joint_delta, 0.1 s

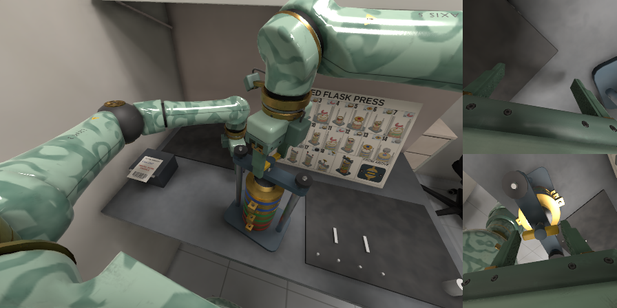R joints 115 4 -91 95 -106 108 -10, 380 49 277, 1 -1 -100, 91 -41 1, 67. L joints 82 32 -88 79 109 -100 23, 542 193 63, 0 2 -100, -83 -55 -1, 110. Torso joints 361. Base. Camera 133 32 539, 64 27 -72, 39 -92 0

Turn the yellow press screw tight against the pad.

R500500501500500501505482 B500500500
